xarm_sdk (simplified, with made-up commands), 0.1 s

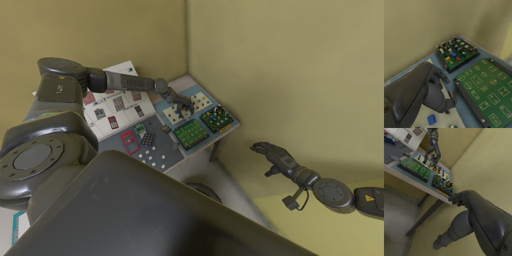R 330 -147 905, 19 23 -95, 63 72 30, 96, tips 15 -12 123, 21 106 124, 4 106 125, -13 107 122, -28 104 102. L 448 253 850, -19 -23 -96, -77 64 0, 23, tips 15 -20 124, 15 -73 126, 6 -43 74, -10 -40 66, -21 -39 60. Base. Head 26 57. Camera 58 31 1424, 48 24 -85, 44 -90 0
right.set_servo_cartesian([329.6, -147.2, 905.0, 162.7, -0.1, 138.9])
right.set_gripper_position(850)
right.move_thumb(14.9, -12.0, 123.1)
right.move_index(21.1, 105.7, 124.2)
right.move_middle(4.0, 106.3, 125.3)
right.move_ring(-12.5, 106.7, 121.6)
right.move_little(-28.1, 104.4, 102.2)
left.set_servo_cartesian([448.3, 253.5, 850.0, -180.0, -17.1, -129.7])
left.set_gripper_position(202)
left.move_thumb(15.1, -20.3, 124.0)
left.move_index(15.0, -73.0, 125.5)
left.move_middle(6.5, -43.4, 74.1)
left.move_ring(-9.5, -40.5, 65.6)
left.move_little(-21.1, -39.3, 59.6)
base.move(0.0, 0.0, 0.0)
head.move(25.8, 57.2)

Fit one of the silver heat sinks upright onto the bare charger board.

right.set_servo_cartesian([329.8, -147.3, 905.0, 162.7, -0.2, 138.9])
left.set_servo_cartesian([448.7, 252.5, 844.9, -179.8, -16.9, -129.6])
left.set_gripper_position(200)
left.move_thumb(15.1, -20.3, 123.8)
left.move_index(15.1, -73.0, 125.4)
left.move_middle(6.5, -43.4, 74.2)
left.move_ring(-9.5, -40.5, 65.7)
left.move_little(-21.0, -39.3, 58.9)
base.move(-0.1, 0.0, 0.0)
